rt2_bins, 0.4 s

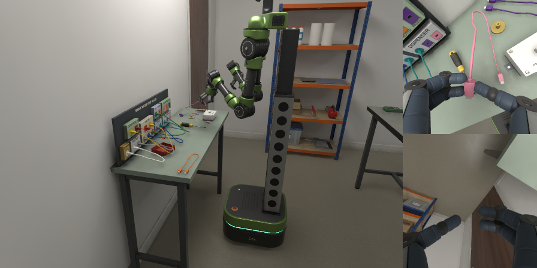R 251 -518 1052, 9 -28 -95, 85 52 -7, 26, tips 0 -22 130, 12 21 131, -12 21 131. L 439 -29 1029, 54 3 -84, -54 -75 -37, 10, tips 0 14 127, 12 -13 130, -12 -14 130. Base. Camera -11 1794 1544, 23 -90 -37, -97 -25 0

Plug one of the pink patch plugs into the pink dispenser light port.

0 128 128 128 128 128 128 202 128 128 128 128 128 128 128 128 128 129 128 145 186 82 45 255 128 128 128 128 128 128 128 128 128 128 128 128
